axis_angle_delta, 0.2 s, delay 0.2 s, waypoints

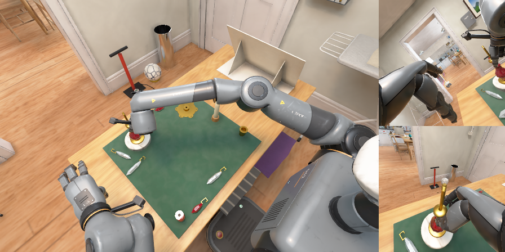R 708 137 131, 30 37 -88, 68 -73 -8, 2, tips 17 32 122, 24 58 123, 6 45 64, -14 43 57. L 559 352 240, 57 0 -82, -82 0 -57, 96, tips 17 13 122, 29 -106 123, 6 -107 125, -18 -107 121. Camera 240 243 762, 39 -37 -84, -72 -70 -3

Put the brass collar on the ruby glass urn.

right position: 0.0 0.0 0.0; rotation: -0.63 0.77 0.10 0.4; gripper: 2.6; thumb: 0.0 -1.6 0.1; index: 0.2 2.1 0.1; middle: 0.0 -0.1 0.6; ring: 0.0 -0.2 0.6
left position: 0.0 0.1 0.0; thumb: 0.0 0.0 0.0; index: 0.0 0.0 0.0; middle: 0.0 0.0 0.0; ring: 0.0 0.0 0.0
